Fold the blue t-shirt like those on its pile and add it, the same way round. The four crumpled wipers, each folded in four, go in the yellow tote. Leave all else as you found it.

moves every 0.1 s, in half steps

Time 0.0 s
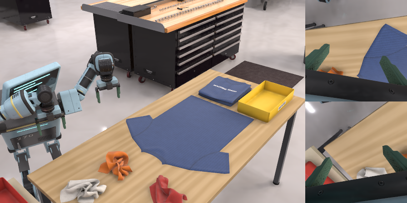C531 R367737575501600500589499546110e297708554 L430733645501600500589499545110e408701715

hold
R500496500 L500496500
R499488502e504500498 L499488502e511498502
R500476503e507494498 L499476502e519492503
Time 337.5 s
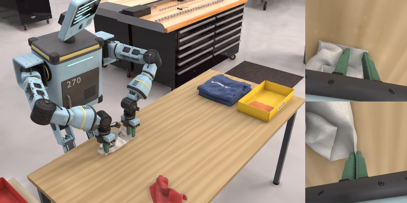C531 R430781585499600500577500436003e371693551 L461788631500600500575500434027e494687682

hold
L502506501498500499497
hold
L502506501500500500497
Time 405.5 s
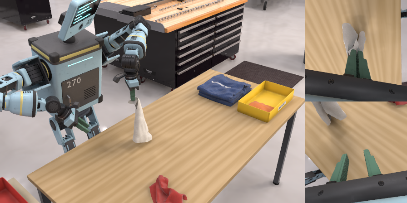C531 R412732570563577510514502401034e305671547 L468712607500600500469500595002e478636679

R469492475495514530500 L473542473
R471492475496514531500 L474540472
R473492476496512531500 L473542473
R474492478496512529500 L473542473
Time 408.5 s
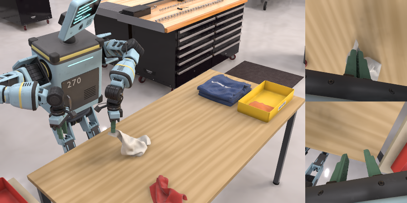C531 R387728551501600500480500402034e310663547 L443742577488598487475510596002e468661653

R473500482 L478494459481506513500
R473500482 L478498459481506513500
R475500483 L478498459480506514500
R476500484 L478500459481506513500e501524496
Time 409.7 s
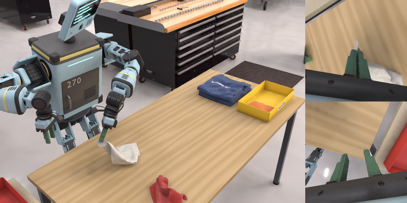C531 R375727543500600500480500402034e298670550 L432741557465585460479534592002e468675650

hold
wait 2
L500500500500500500540
L500500500500500500540
L500500500500500500540
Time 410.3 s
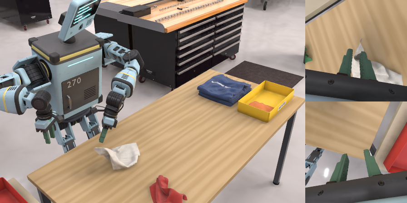C531 R375727543500600500480500402034e298670550 L432741557465585460479534592024e468675650

L500500500500500500526
hold
hold
hold
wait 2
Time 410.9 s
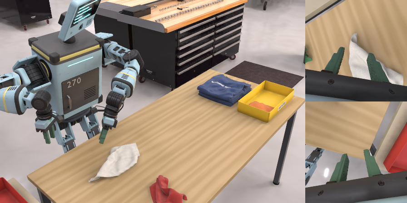C531 R375727543500600500480500402034e298670550 L432741557465585460479534592050e468675650

L505494507501506496500
L509488514502514491500
L518480522503522484500
L523476531504526480500
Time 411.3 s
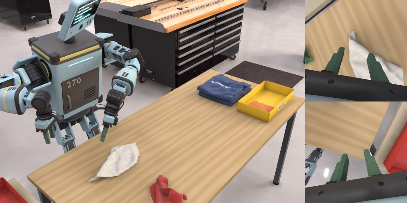C531 R375727543500600500480500402034e298670550 L434739560467588465490534594050e469672651

L529474536506528478500
L531476541506530478500
L534480543506532478500
L536482547506532478500e514468520
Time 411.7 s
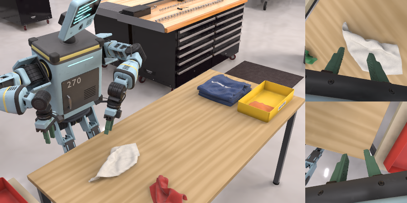C531 R375727543500600500480500402034e298670550 L440734568475593474517531594050e472666655

L538486547507530480500e514468523
L537490549506530481500e517474526
L536494550505534486500e525484530
L534490552503536487500e526486534
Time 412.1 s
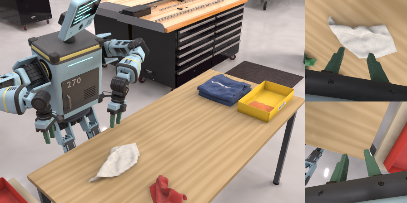C531 R375727543500600500480500402034e298670550 L448731579483597482542524587050e476661660

L535494557504536490500e531490538
L535494560502536491500e530486542
L537498564504536490500
L538494566504536490500
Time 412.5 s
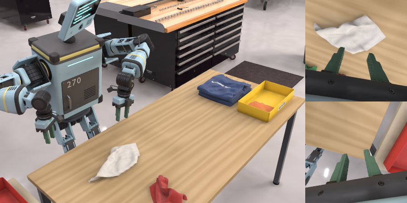C531 R375727543500600500480500402034e298670550 L456730591487598487566518573050e483658670

L538496568504534490500
L537496567504534490500
L535496566504536490500
L535498563504536490500e520490547
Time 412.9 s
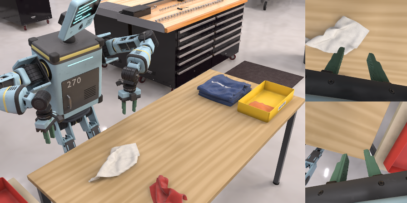C531 R375727543500600500480500402034e298670550 L464729606492599492584511553050e490657681

L532500560504536493500e517490547
L531500559504536493500
L530500556502536494500
L528500556504536495500
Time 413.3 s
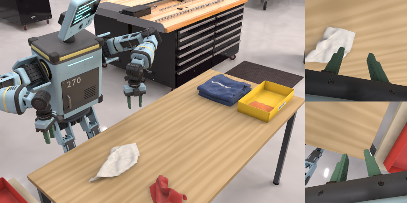C531 R375727543500600500480500402034e298670550 L471729619496600495596506529050e494655692

L528502556503538497500
L527500554503538497500
L525502554503536497500e510500546
L523502552503536497500
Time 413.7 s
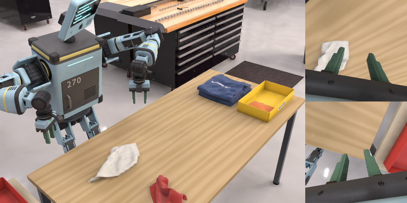C531 R375727543500600500480500402034e298670550 L477729630497600497600503501050e498656703

L523504550503536497500
L521502545503536497500
L515504537503530497500
R500502500 L512504526503520497500
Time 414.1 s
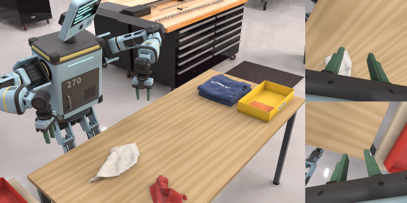C531 R375727543500600500480500402034e298670550 L481730640499600499597501476050e499658713

L505502512501510498500
hold
hold
R518500516500502500500 L500498503496500502500
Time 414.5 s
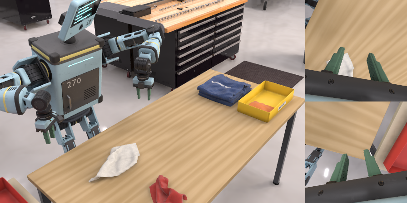C531 R375728543500600500480500402034e298670550 L482730642500600499596500471050e500658714

R539502532500504500500 L502494504492502503500
R561506549500504500500e568460483 L502492507486502504500
R578510560500506500500e591454481 L503490508482500505500
R586512565500508500500 L503488508481500507500
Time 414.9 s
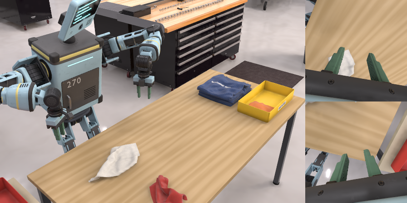C531 R387729552500600499476500403034e311663547 L482728643497599490595500470050e500660722

R587518568502506501500 L503490508482502508500
R586520565500506500500 L502490507482502505500
R585520564501506498500 L501490508482500505500
R583522563501508498500e610486509 L502488510482500505500
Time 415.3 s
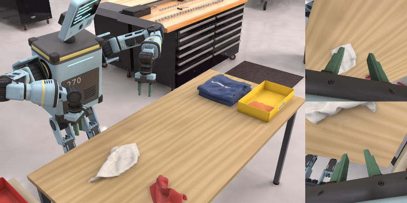C531 R406733566499600500472500404034e335659544 L483726645492597477595500470050e499663732

R582524561500508500500 L503488508485502505500
R580530560500508500500 L503490505485502505500
R579532556500510497500 L502492504488500505500
R579536556500510497500 L500492506488500505500
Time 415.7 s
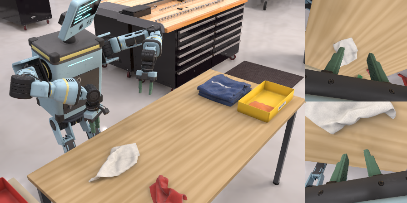C531 R424739579499600500465500406034e358659548 L483724646488593466595501469050e498666740

R576538556500508500500e594516535 L500492506486502504500
R576542556500508500500 L502492507486502504500
R576542553498508499500 L502492507488500505500
R574548552500510497500 L502490507485500505500
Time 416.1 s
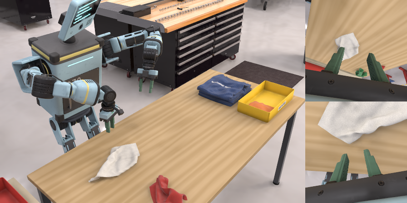C531 R440748590499600500459500409034e378664556 L483722647485589457595501468050e496669747

R571550552501510498500 L502488507485502505500
R561550546500508500500 L501488508483502507500
R552548538498506499500 L501488508482502505500
R546548533500504497500 L502488510481500507500
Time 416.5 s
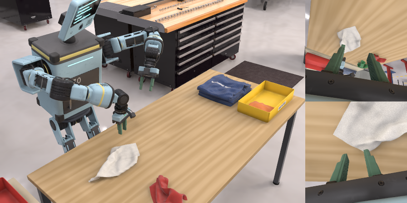C531 R454759600499600500454500411034e393673566 L484720649481582447594500467050e494673755

R543550530501504498500 L503486508481500507500
R539554529500504500500 L502486510481502507500
R536554526498504499500 L502484510479502506500
R524548518498504499500 L502486510481502507500
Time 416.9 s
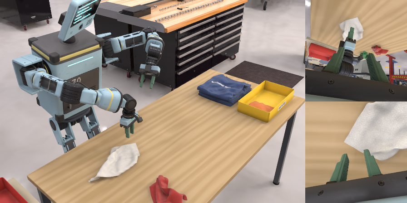C531 R463770606500600500451500413034e401683574 L484717651477573435594500466050e489677763

R513538509 L503488508485500505500
R506520502 L502494504492500503500
R500506500 L500498500
hold
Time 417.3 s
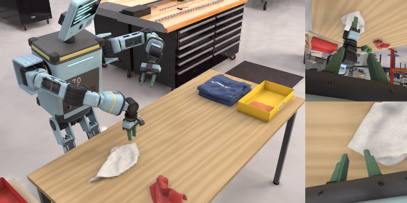C531 R465775607500600500450500413034e402687577 L485715652475567430594500466050e487678766

hold
R503516497
R507532495
R507542495
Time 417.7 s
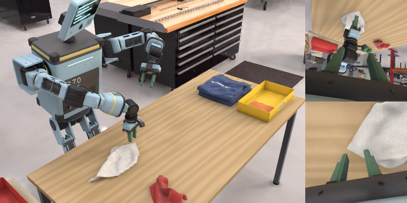C531 R465778607500600500450500413034e403689578 L485715652475567430594500466050e487678766

R505536497
R501524498
R501508498
hold
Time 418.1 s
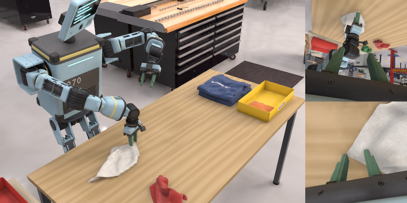C531 R466783606500600500450500413034e403693579 L485715652475567430594500466050e487678766

hold
R500508500501502498500
R499514502
R499518502
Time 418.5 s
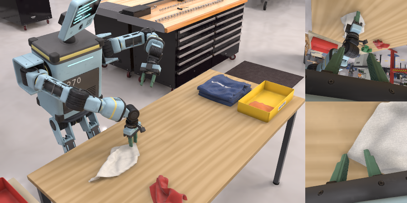C531 R466786606500600500449501414034e403694579 L485715652475567430594500466050e487678766

R500516500
R500510500
hold
R500504500
hold
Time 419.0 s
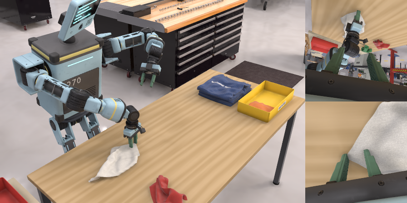C531 R466787606501600500449500414034e403695580 L485715652475567430594500466050e487678766

R500504500500500500497
hold
R500504500500498500497
hold
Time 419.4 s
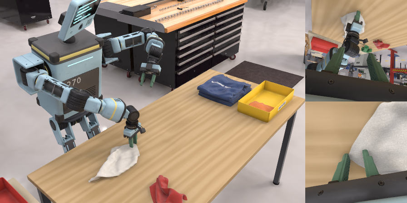C531 R466787606501600500450500413028e403695580 L485715652475567430594500466050e487678766

R500504500502500501497
hold
R499504502500500500497
hold
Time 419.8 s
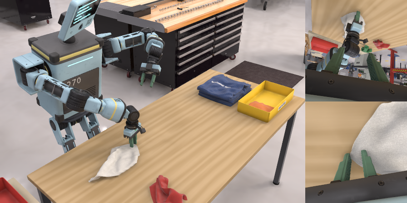C531 R466787606500600500450500414023e403695580 L485715652475567430594500466050e487678766

R499504502500500500497
hold
R500504500500500500497
hold
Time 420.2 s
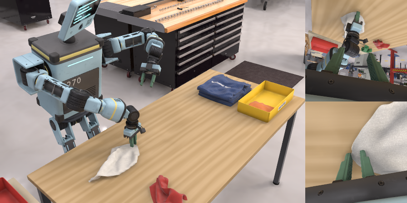C531 R466787606500600500450500414018e403695580 L485715652475567430594500466050e487678766

R499504502500500500497
hold
R500504500502500501497
hold
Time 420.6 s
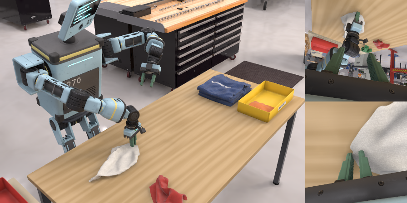C531 R466787606500600500450501414013e403695580 L485715652475567430594500466050e487678766

R499504502500500500497
hold
R500504500500500500497
hold
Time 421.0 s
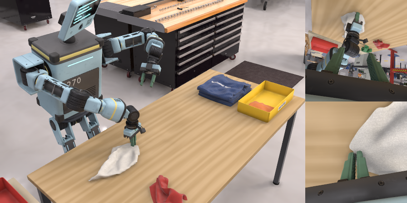C531 R466787606501600500450500414006e403695580 L485715652475567430594500466050e487678766

R499504502500500500497
hold
hold
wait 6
R500492500502500501500e503488500
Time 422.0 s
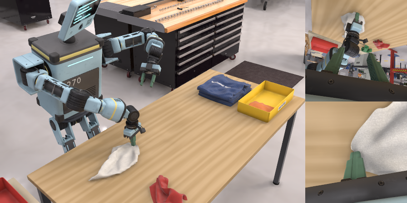C531 R466787606501600500450500414000e403695580 L485715652475567430594500466050e487678766

R498478499
R500460497
R498448496
R498444493500502500500
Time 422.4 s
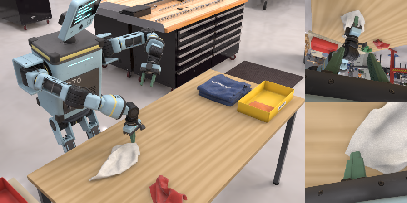C531 R466779606501600501450501414000e403689578 L485715652475567430594500466050e487678766

R498444493
R498446493
R497446492500500503500
R498446493
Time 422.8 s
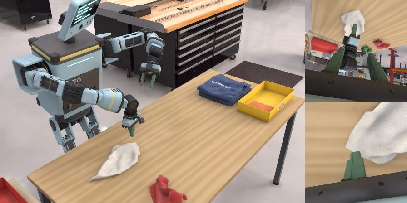C531 R465767604500600501449501414000e401681575 L485715652475567430594500466050e487678766

R497444492
R498438490500504500500
R496432489
R496428489500504500500
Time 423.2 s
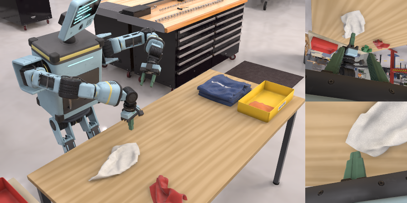C531 R465754602500600501447500415000e398673572 L485715652475567430594500466050e487678766

R498426487500504500500
R496424486499506502500
R496422483
R498424485502504501500
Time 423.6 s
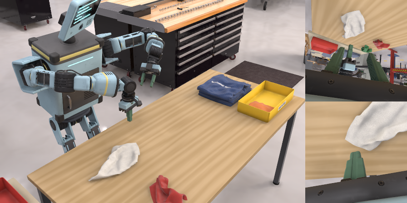C531 R464737599500600500444500417000e395664570 L485715652475567430594500466050e487678766

R496424483502504501500
R495424482500504500500
R496422483500504500500e483456501
R496424480500506500500
